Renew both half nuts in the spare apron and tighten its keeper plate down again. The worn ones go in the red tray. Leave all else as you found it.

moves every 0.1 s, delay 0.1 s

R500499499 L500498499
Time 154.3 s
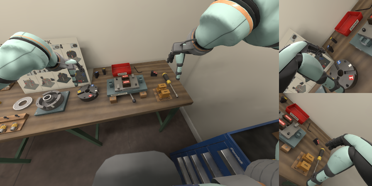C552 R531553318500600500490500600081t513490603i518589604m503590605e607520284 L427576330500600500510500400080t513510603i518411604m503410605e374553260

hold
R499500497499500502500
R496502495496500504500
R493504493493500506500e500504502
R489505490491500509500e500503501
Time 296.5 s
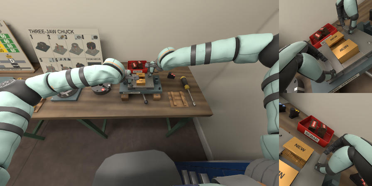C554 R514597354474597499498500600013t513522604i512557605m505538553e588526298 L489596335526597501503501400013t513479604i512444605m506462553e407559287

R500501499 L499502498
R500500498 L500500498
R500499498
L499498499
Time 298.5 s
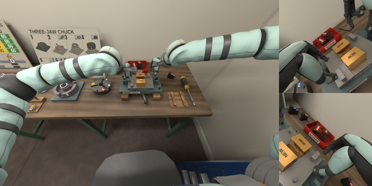C554 R519588348482598498475497597021t513516605i512563606m505536562e594520293 L486588339522598500496501400021t512484604i512437605m506464562e406554288

R509498484502485495500 L487498517501509507500
R509498484502485495500 L488498517501509507500
R509498483502484495500 L488498517501509506500
R509498483502484495500 L488498517501508506500
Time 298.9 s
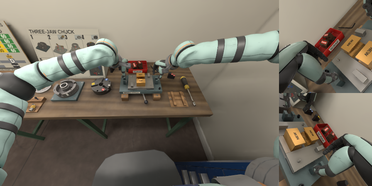C554 R523588341490599498452497588021t513516605i512563606m505537562e600520289 L480587347511599499482501402021t512484604i512437605m506463562e406553288

R509498484502485495500 L489498515502508506500
R509499485501486495500 L490498513502507505500
R507499487501488496500e504495494 L491499510501505504500
R504498489501490497500e503497496 L494498508501504503500
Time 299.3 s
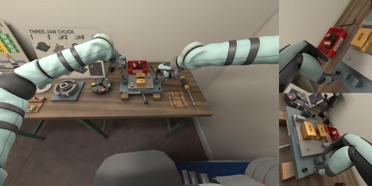C554 R528588335497600499434499575021t513516605i512563606m505537562e605519284 L475588354503600499471500404021t512484604i512437605m506463562e406552289

R503498493501494498500 L495498505501503502500
R502499496500497499500 L497499502500502502500
L498499501500501501500
hold
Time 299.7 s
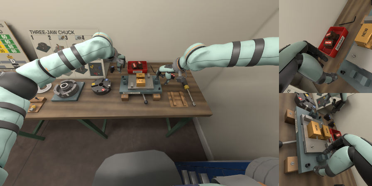C554 R529588333500600500428500569021t513516605i512563606m505537562e607519283 L474588356500600500467499406021t512484604i512437605m506463562e407552289

hold
R499498498 L500498498
hold
R498498498500499500500 L498498497500499500500 B501501498
R496498498500498500500 L495498494 B503503493
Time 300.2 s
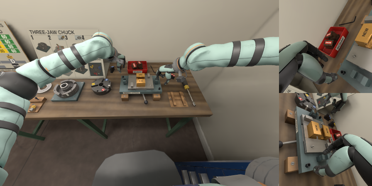C554 R529588333500600500428500569021t513516605i512563606m505537562e607519283 L474588356500600500467500406021t512484604i512437605m506463562e407552289

R494499497500498500500 L492499492500498500500 B505504489
R492499496500497500500 L490499491500497500500 B507506486
R492499496500496500500 L489499490500496500500 B508507483
R491499495500496500500 L488499488500496500500 B508507481
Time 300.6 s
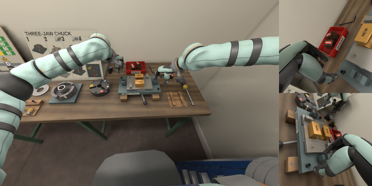C554 R527588332500600500425500566021t513516605i512563606m505537562e605519284 L471588354499600500470500405021t512484604i512437605m506463562e404552288

R492498494501497500500 L489499487500496500500 B509508481
R493498494501497500500 L491498487500496500500 B509508481
R492498495500497500500 L491498488500497500500 B508507483
R494499496500497500500 L492498490499498500500 B506505486
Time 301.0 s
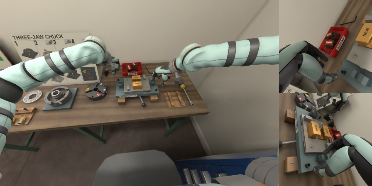C554 R524588330500600501422499562021t513516605i512563606m505537562e604519285 L466588349500600500476500403021t512484604i512437605m506463562e399551285

R496498496500498500500 L495498492499498500500 B504504489
R499498496500499500500 L498498495 B503503493
R500498497
hold
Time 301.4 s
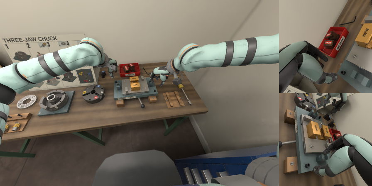C554 R522588329500600500420500560021t513516605i512563606m505537562e604519286 L464588346500600500479500402021t512484604i512437605m506463562e396550283

hold
R500508499 L500508498
R500517498 L501517498
R500519498 L501518498
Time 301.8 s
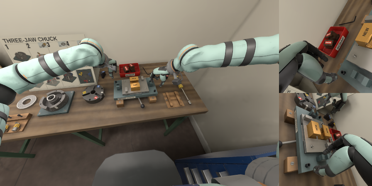C554 R522590329500600500420500560021t513516605i512563606m505537562e603520286 L464590346500600500479499402021t512484604i512437605m506463562e396552283

R500515499 L500515498
R500508499 L500509498501500500500
hold
hold
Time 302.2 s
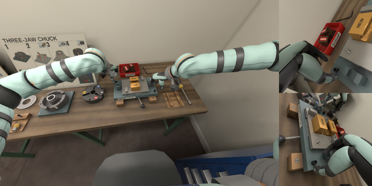C554 R522597329500600500420500560021t513516605i512563606m505537562e603523288 L464596345500600500479500402021t512484604i512437605m506463562e396556282

hold
hold
hold
R499499499
R498499499 L499499499
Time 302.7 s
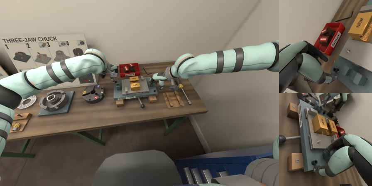C554 R522597329500600500420500560021t513516605i512563606m505537562e603523288 L464597345500600500479500402021t512484604i512437605m506463562e396556282

hold
hold
hold
R500499498500492500500t500505500i500494500 L500499498500499499500t500495500i500506500
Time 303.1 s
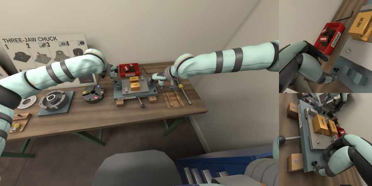C554 R521597329500600500420500560021t513516605i512563606m505537562e603523288 L464597345500600500479500402021t512484604i512437605m506463562e396556282

R500500498500484500500 L499501498500498499500
R500500499500482500500t500505500i500494500 L499502498500498500500i500506500
R500500499500482500500t500501500i500498500 L500502498500498500500t500496500i500504500
R501501498500482500500t500505499i501494499 L500502498500498500500t501498500i501504499
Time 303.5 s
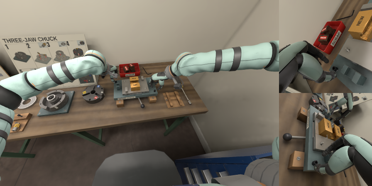C554 R521597329500600500408500540014t513521605i513557606m505537562e603524289 L464598345500600500481500402014t512480604i512443606m506463562e396556282

R500500498500482500500t500502500i500499500 L500502498500498500500t501493499i502509498m500500499
R500500499500481500500t500504499i501495499 L500501498t501500500i500502500m500500501
R500500499500481500500t500500501i500502500 L500501499t500495499i500505499m500500499
R500500499500482500500 L500502499t499501501i499496501m500500501
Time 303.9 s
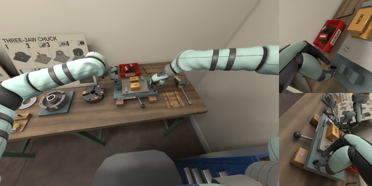C554 R522598329500600500401500513009t513524604i513553605m505537562e603530290 L464599345500600500483500401007t513476604i513448605m506464562e396557282

R500501498500482500500 L500502499
R500501498500482500500 L499501499
R501500499501482500500t500500499 L499501499t500501500
R501500499500482500500e490506508 L500501498
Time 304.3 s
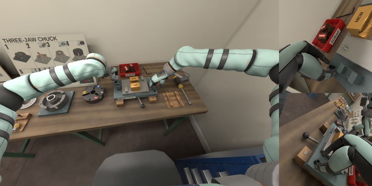C554 R522599328500600500401500485011t513523605i513556605m505537562e602536292 L464601345500600500483500401009t513477605i513445605m506463562e396558282

R500500499500483500500 L500502498
R499502499500487499500 L499502499
R500505498500491499500 L499501499
R501507498500495500500 L500501499
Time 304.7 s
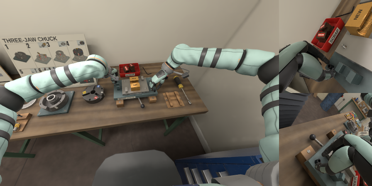C554 R522600328500600500407500462011t513523604i513556605m505537562e598538295 L464602345500600500483500401010t513477605i513445605m506463563e396559281

R500508499 L501501499
hold
R500500499
Li500499500
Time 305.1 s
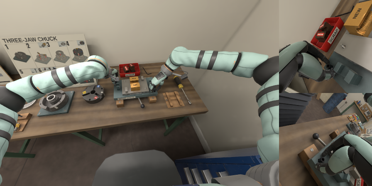C554 R522603328500600500408500460011t513523604i513556605m505537562e597541296 L464603345500600500483500401010t513477605i513445605m506463563e396559281

hold
Rt500502500i500498500 Lt500497500i500503500
Rt500504500i500496500 Lt500495500i500505500
Lt500495500
Rt500503500i500496500 Lt500495500i500505500
Rt500503500i500495500 Lt500495500i501505500
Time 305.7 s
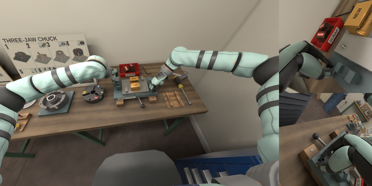C554 R522603328500600499408500460006t513526604i513553605m505537562e597541296 L464603345500600500483500401003t513473605i513449605m506463563e396559281

Lt500495500i501505500
Rt499503500i500495500 Lt500499499i500502499
Rt500503500i501495500 Lt501495498i501506498m500500499
Rt500499500 Lt501491496i502510496m500500497
